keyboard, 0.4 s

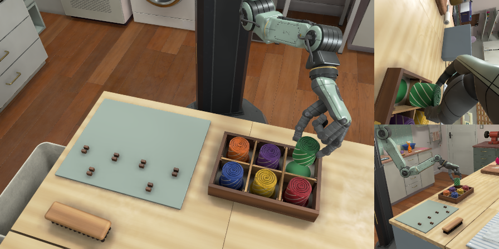R 291 674 499, -52 74 -43, 64 0 -77, 32, tips 20 21 148, 20 89 150, 8 54 75, -14 52 67. Camera 801, -2 76 65, 100 3 0

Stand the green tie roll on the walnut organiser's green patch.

> d2 f13 s1 x16
